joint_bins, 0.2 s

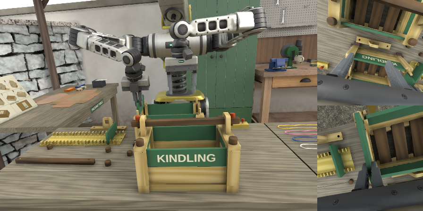R joints 109 46 -118 119 -72 77 66, 325 -177 182, -24 0 -97, 1 100 0, 8. L joints 103 15 -97 90 -77 87 -105, 436 12 258, 0 1 -100, 2 -100 -1, 73. Torso joints 462. Base. Camera 1173 2 433, -95 -10 -30, -9 99 -7

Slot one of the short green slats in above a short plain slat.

120 126 125 126 121 122 128 0 128 128 128 128 128 128 128 169 128 128 128 128
